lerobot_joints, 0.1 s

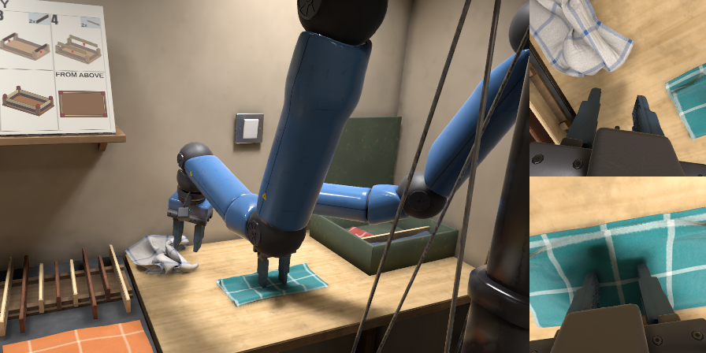R joints -38 20 67 0 -87 38, 451 79 14, 0 0 -100, 1 -100 0, 47. L joints 7 11 94 1 -94 -47, 545 269 102, 21 1 -98, -63 -77 -14, 40. Torso joints 755. Base. Camera -424 577 549, 85 -45 -26, -45 -89 5
{"right_j1.pos": -38.4, "right_j2.pos": 20.0, "right_j3.pos": 66.9, "right_j4.pos": 0.1, "right_j5.pos": -86.8, "right_j6.pos": 37.5, "right_grip.pos": 50, "left_j1.pos": 7.1, "left_j2.pos": 11.2, "left_j3.pos": 94.4, "left_j4.pos": 1.1, "left_j5.pos": -93.8, "left_j6.pos": -46.7, "left_grip.pos": 43, "t1.pos": 755.4, "forward.pos": 0.0, "left.pos": 0.0, "turn_left.pos": 0.0}

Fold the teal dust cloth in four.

{"right_j1.pos": -38.4, "right_j2.pos": 20.1, "right_j3.pos": 66.6, "right_j4.pos": 0.2, "right_j5.pos": -86.8, "right_j6.pos": 37.5, "right_grip.pos": 39, "left_j1.pos": 7.1, "left_j2.pos": 11.3, "left_j3.pos": 94.4, "left_j4.pos": 1.1, "left_j5.pos": -93.8, "left_j6.pos": -46.8, "left_grip.pos": 43, "t1.pos": 755.2, "forward.pos": 0.0, "left.pos": 0.1, "turn_left.pos": 0.0}
